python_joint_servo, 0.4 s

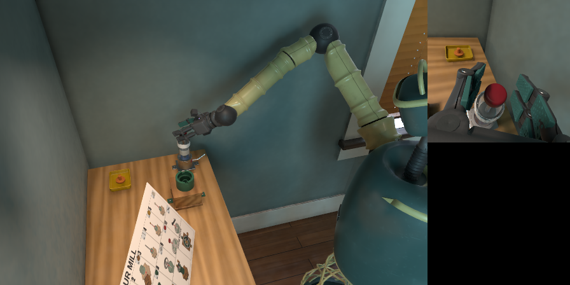R joints 135 30 38 111 45 38 102, 888 -129 199, 84 10 -53, 12 -99 0, 54. Torso joints 547. Base. Camera 294 883 1099, 31 -71 -64, -92 -40 0
arm.servo_j([2.357, 0.532, 0.664, 1.929, 0.780, 0.671, 1.789])
arm.gripper.move(0.054)
torso.move(0.547)
base.move(0.000, 0.000, 0.000)

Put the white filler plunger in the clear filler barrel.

arm.servo_j([2.479, 0.555, 0.638, 2.017, 0.859, 0.676, 1.762])
arm.gripper.move(0.087)
